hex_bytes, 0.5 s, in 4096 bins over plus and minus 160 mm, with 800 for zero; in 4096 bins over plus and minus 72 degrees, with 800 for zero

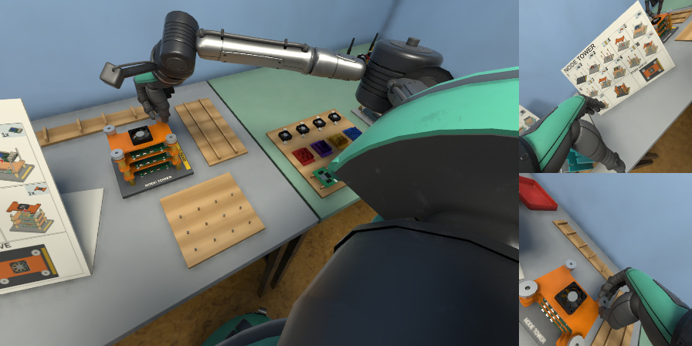R -189 367 441, -1 100 2, -72 -2 69, 11, tips 11 33 123, 24 58 124, 6 62 125, -10 42 56, -22 42 51. L -495 271 -116, 0 100 0, 29 0 -96, 96, tips 15 12 123, 21 -106 124, 4 -106 125, -13 -107 122, -28 -104 102. Base. Head -46 46. Camera 484, 7 78 62, 100 -9 0

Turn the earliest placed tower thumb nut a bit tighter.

8088067FF7FB8008F0FFF81B7F280A7FB81C8077F980E801800800800800800800800800800800800800000800800800800800800800800800800800800800800800800800800800800
